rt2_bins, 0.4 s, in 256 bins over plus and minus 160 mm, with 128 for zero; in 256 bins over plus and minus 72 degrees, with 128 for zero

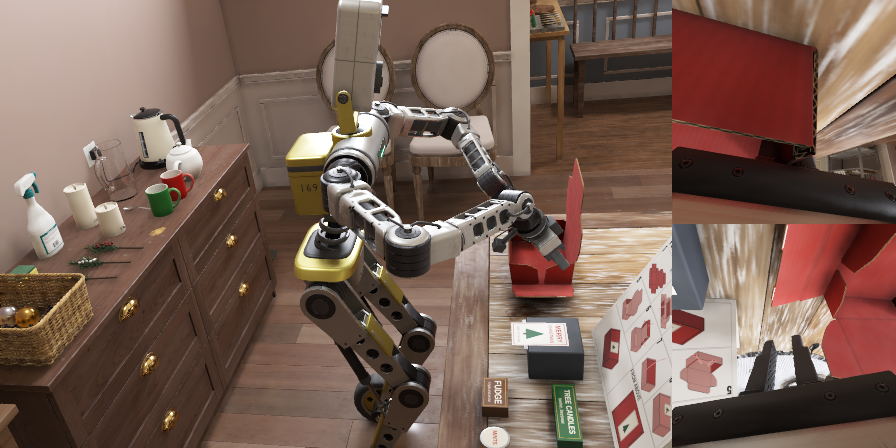R 523 -201 162, 46 27 -84, -41 91 7, 20. L 501 150 29, 61 0 -79, 1 100 0, 9. Base. Camera 396 -1500 996, -25 85 -47, 97 20 -15

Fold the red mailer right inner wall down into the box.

0 116 103 73 119 131 90 209 128 128 128 128 128 128 241 128 128 128
